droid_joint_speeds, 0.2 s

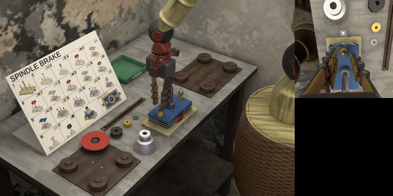R joints 7 4 39 106 0 31 -72, 476 -52 121, 0 0 -100, 91 -41 0, 29. Torso joints 263. Base. Camera 223 1225 1072, 19 -79 -58, -97 -22 -1

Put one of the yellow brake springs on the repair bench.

[0.01, 0.15, 0.10, -0.06, 0.00, -0.19, -0.01, 0.78, 0.000, 0.000, 0.000, 0.00]
